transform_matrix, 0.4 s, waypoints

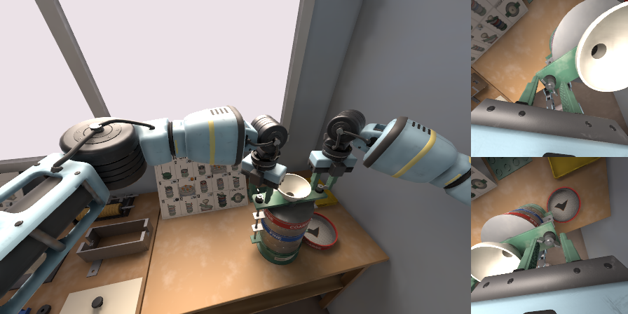R 493 -274 313, 0 0 -100, 3 -100 0, 42. L 452 -71 312, 0 0 -100, -58 -81 0, 42. Base. Camera 105 1 696, 82 1 -57, 1 -100 0
right matrix: 0.999 0.034 0.004 0.493 0.034 -0.999 0.001 -0.274 0.004 -0.001 -1.000 0.313; gripper: 0.042
left matrix: 0.813 -0.582 0.000 0.452 -0.582 -0.813 0.002 -0.071 -0.001 -0.001 -1.000 0.312; gripper: 0.042
base: 0.000 0.000 0.000

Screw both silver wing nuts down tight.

right matrix: 0.999 0.033 0.006 0.493 0.033 -0.999 0.002 -0.274 0.006 -0.002 -1.000 0.313; gripper: 0.004
left matrix: 0.809 -0.588 -0.001 0.452 -0.588 -0.809 0.002 -0.071 -0.003 -0.001 -1.000 0.312; gripper: 0.004
